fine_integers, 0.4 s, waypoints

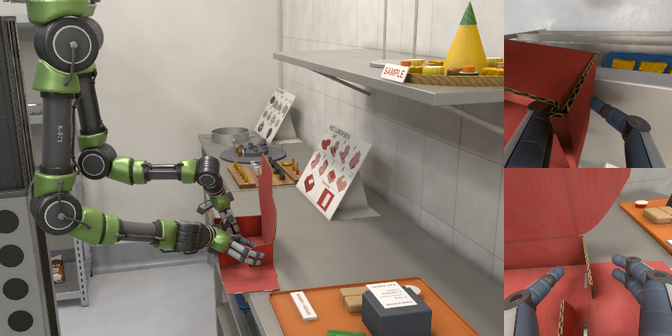R 525 -91 909, 90 -7 -43, -8 -100 0, 69, tips 0 -44 145, 12 43 146, -12 43 147. L 508 139 879, 32 -26 -91, 13 97 -23, 4, tips 0 10 142, 12 -11 144, -12 -11 145. Base. Camera 195 -1541 1571, 21 94 -27, 97 -23 -3
52472,-9052,90912,26262,-1037,16525,6924,0,-4363,14539,1151,4267,14639,-1151,4276,14665,50824,13933,87911,1232,27798,-3507,378,0,1000,14247,1151,-1057,14401,-1151,-1120,14515,0,0,0

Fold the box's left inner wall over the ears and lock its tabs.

51474,-8962,93956,26165,-1124,16602,6986,0,-4392,14539,1152,4305,14640,-1151,4323,14661,50645,14034,87210,1217,27843,-3497,0,0,-353,13666,1152,232,13990,-1152,672,13710,2,-3,2
